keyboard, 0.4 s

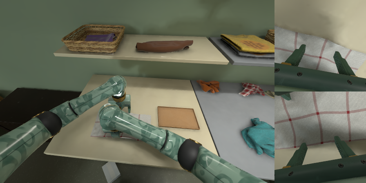R -87 532 233, 2 99 17, 100 -2 1, 73. L -90 533 358, 0 100 0, 100 0 1, 76. Base. Head 6 46. Camera 1406, 0 72 70, 100 0 0

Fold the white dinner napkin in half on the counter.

R> a4 f3 e5 j1 L> d4 f3 w1 e5
